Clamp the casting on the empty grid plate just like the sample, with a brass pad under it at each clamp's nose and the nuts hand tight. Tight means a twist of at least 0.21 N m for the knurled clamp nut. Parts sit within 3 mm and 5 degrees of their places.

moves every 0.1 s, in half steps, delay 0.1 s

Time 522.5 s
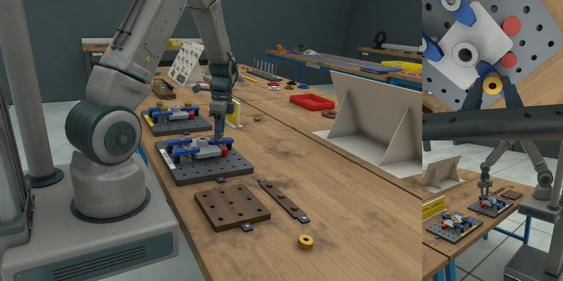C523 R511597487500600500537500593031e483476430

R498500501500610500500
R498500501500616500500
R501500502500618500500
R501500502500618500500e467502523
R501500502500618500500
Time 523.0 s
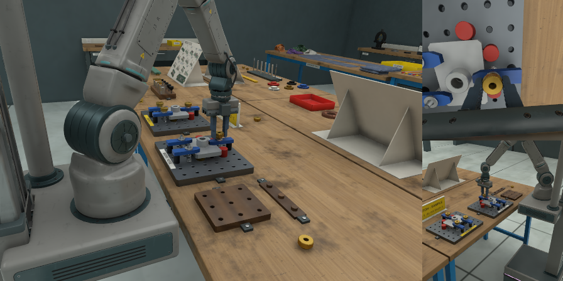C523 R511597486500600500596500529030e478475433

R501500502501618502500
R501500502501618502500
R501502502501616502500
R501502502501616502500
R501502502501618502500e467510523
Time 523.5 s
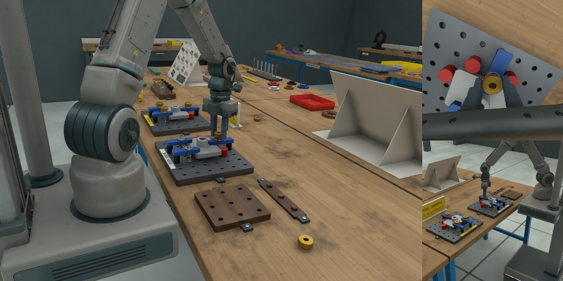C523 R511597486500600500572500431030e470476438

R503502501501618502500
R503502501500618500500
R503502501500618500500
R503502501500618500500
R503502501500616500500
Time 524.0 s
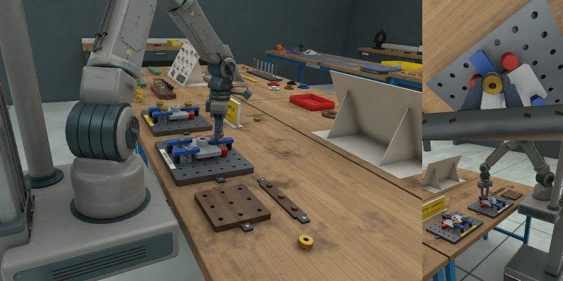C523 R511597487500600500475500403030e461478444

R502502499501616502500e465518527
R502502499501618502500
R502502499498618501500
R502502499498616501500
R501502497498616501500
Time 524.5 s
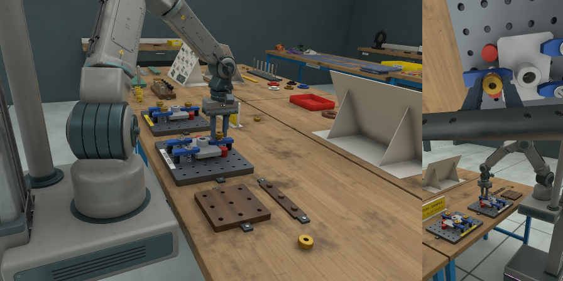C523 R511597487500600500403500475031e452483450

R501502497498616501500
R501502497499606503500
R501502497499588503500e472528528
R501502497498552501500
R499502498500520500500
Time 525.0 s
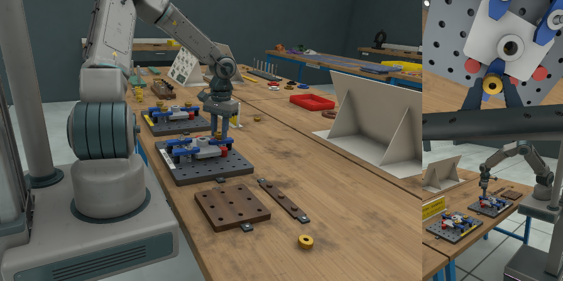C523 R511597487500600500424500565031e444489457

hold
hold
R500500500500500500500
hold
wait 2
R499500498500464500511
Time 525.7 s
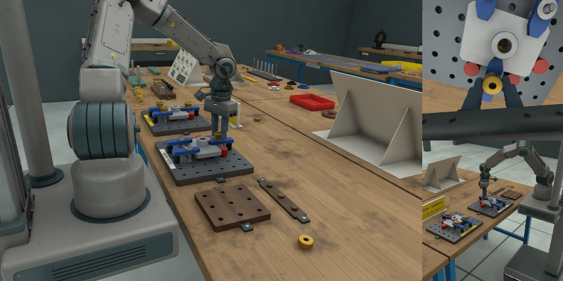C523 R511597487500600500431500572030e442490458

R499502498500426500500
R499502498500400500500
R500500500500390500500
R500498500500386500500
R500498500502384499500
